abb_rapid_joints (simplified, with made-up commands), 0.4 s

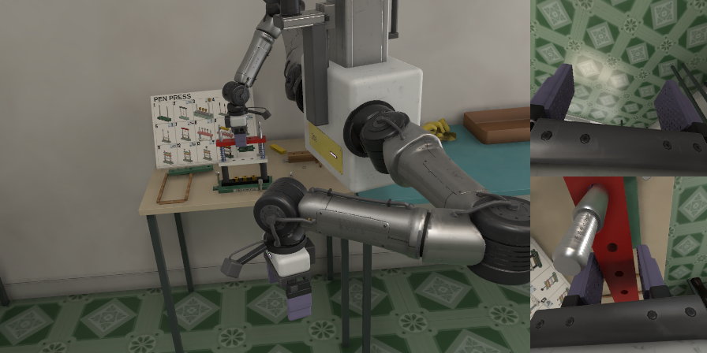R joints 23 123 -71 132 -91 38 31, 180 -540 944, 0 0 -100, 27 96 0, 41. L joints 65 90 -61 130 93 -93 41, 340 420 1050, 0 0 -100, 0 -100 0, 94. Torso joints 343. Base. Camera 545 1091 1628, -23 -86 -45, -95 30 -8
T_ROB_R: MoveAbsJ [23.2,123.5,-71.1,131.5,-91.2,38.5,30.6], v10, fine, tool0;
T_ROB_R: g_MoveTo 40.9;
T_ROB_L: MoveAbsJ [65.2,89.5,-60.9,130.3,92.6,-93.4,40.8], v10, fine, tool0;
T_ROB_L: g_MoveTo 94.0;
Set_torso [343.0];
Set_base [0.0,0.0,0.0];

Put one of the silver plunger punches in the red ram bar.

T_ROB_R: MoveAbsJ [28.6,133.5,-68.4,133.1,-77.7,42.7,15.9], v200, fine, tool0;
T_ROB_R: g_MoveTo 31.9;
Set_base [-0.1,0.0,0.0];
